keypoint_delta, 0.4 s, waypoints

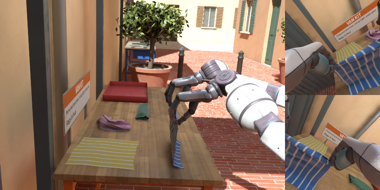R 169 402 1375, -32 95 0, -95 -32 0, 0, tips 20 52 152, 28 68 154, 6 66 153. L 166 401 1124, -32 95 0, 95 32 -1, 0, tips 22 -52 151, 30 -70 154, 6 -68 152. Base. Camera 1459, 1 26 97, 100 -4 0

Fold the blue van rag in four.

R557468500470490501472485501t504521491i501485494m501495498 L557468500469490500471485500t502480491i499515494m500504498 B500500500
